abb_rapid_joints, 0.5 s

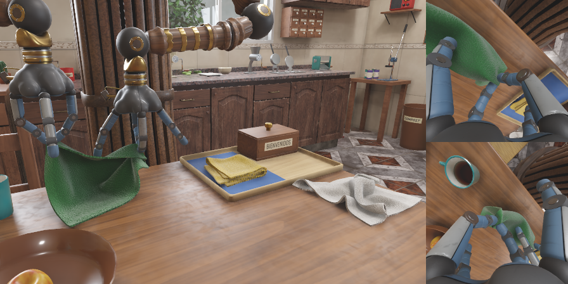R joints 93 59 -136 126 37 -79 -38, 358 -315 177, 0 0 -100, 0 100 0, 3, tips 0 -12 175, 116 0 177, 0 10 174, -116 0 177. L joints 23 39 -112 101 36 -85 83, 369 -97 117, 0 0 -100, -99 12 0, 4, tips 0 14 175, 116 0 177, 1 -10 173, -129 0 171. Torso joints 609. Base. Camera 1167 -307 389, -83 47 -30, 49 87 0
T_ROB_R: MoveAbsJ [93.1,58.9,-135.6,126.4,37.3,-79.5,-38.1], vmax, fine, tool0;
T_ROB_R: g_MoveTo 2.6;
T_ROB_R: Set_thumb [0.0,-12.3,175.2];
T_ROB_R: Set_index [115.7,0.1,176.9];
T_ROB_R: Set_middle [-0.1,10.0,173.5];
T_ROB_R: Set_ring [-116.3,-0.1,176.6];
T_ROB_L: MoveAbsJ [23.5,39.4,-112.0,100.7,36.3,-84.7,83.3], vmax, fine, tool0;
T_ROB_L: g_MoveTo 3.8;
T_ROB_L: Set_thumb [0.0,13.6,175.1];
T_ROB_L: Set_index [116.3,-0.3,176.8];
T_ROB_L: Set_middle [1.3,-9.8,172.7];
T_ROB_L: Set_ring [-129.0,-0.1,171.1];
Set_torso [608.6];
Set_base [0.0,0.0,0.0];

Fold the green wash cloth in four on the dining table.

T_ROB_R: g_MoveTo 0.6;
T_ROB_R: Set_thumb [0.0,-7.6,172.7];
T_ROB_R: Set_index [115.3,0.2,177.1];
T_ROB_R: Set_middle [0.3,2.7,169.3];
T_ROB_R: Set_ring [-116.0,-0.1,176.7];
T_ROB_L: g_MoveTo 59.0;
T_ROB_L: Set_thumb [0.0,38.8,179.2];
T_ROB_L: Set_index [144.6,-0.3,158.8];
T_ROB_L: Set_middle [-0.2,-39.6,179.4];
T_ROB_L: Set_ring [-147.1,-0.1,156.8];
Set_base [0.1,0.0,0.0];
